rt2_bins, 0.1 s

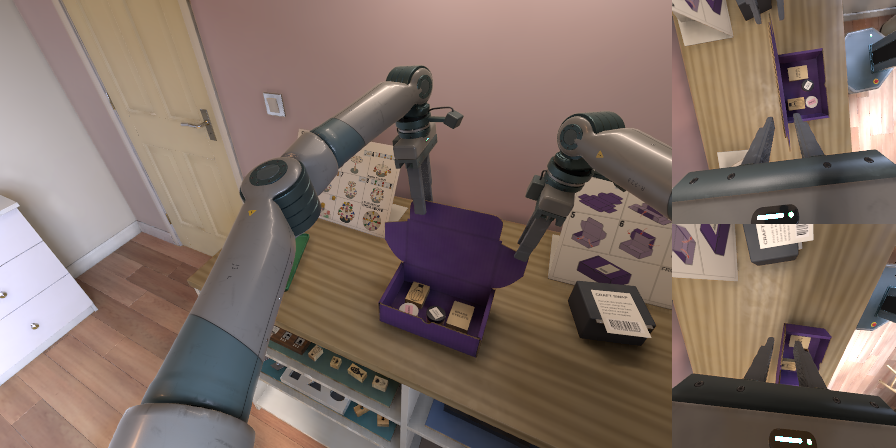R 776 1 212, -2 17 -99, -100 6 3, 37. L 791 219 268, -4 -17 -98, -100 6 3, 36. Base. Camera 128 67 755, 68 39 -62, 43 -90 -10

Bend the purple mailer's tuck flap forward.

0 127 128 119 128 128 128 182 128 128 128 128 128 128 182 128 128 128
